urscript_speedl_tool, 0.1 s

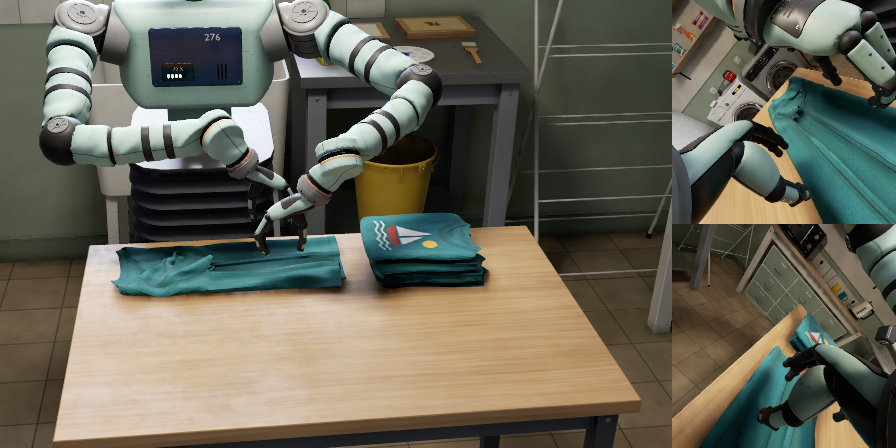R -110 861 1699, -1 100 0, 99 1 12, 56, tips 13 9 105, 18 86 105, 4 69 105. L -81 861 1577, -1 100 -1, 99 1 14, 51, tips 13 -8 105, 18 -72 106, 4 -70 105. Base. Camera 941, 1 46 89, 100 -2 0

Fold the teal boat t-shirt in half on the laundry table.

speedl(in_tool([-0.005, 0.144, 0.019, 0.00, 0.00, 0.00]), a=5) # right
rq_move(94) # right
set_thumb([0.000, 0.010, 0.000]) # right
set_index([0.000, 0.000, 0.000]) # right
set_middle([0.000, -0.015, 0.000]) # right
speedl(in_tool([0.015, 0.133, 0.020, 0.14, -0.03, 0.10]), a=5) # left
rq_move(113) # left
set_thumb([0.000, -0.019, -0.001]) # left
set_index([0.000, 0.014, 0.000]) # left
set_middle([0.000, 0.017, 0.000]) # left
set_base([0.000, 0.000, 0.00])
